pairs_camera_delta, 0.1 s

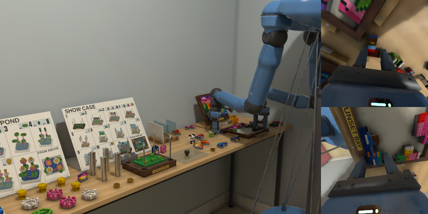R 622 118 2157, 1 98 21, -70 -14 70, 52. L 335 141 2103, 0 98 21, -33 20 -92, 39. Base. Camera 603, 0 -98 -21

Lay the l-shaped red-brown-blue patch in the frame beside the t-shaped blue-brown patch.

R: position x=+0 y=-2 z=+0 | L: position x=+0 y=-2 z=+0 grip=-8 | base forward=+0 left=+0 turn_left=+0.0
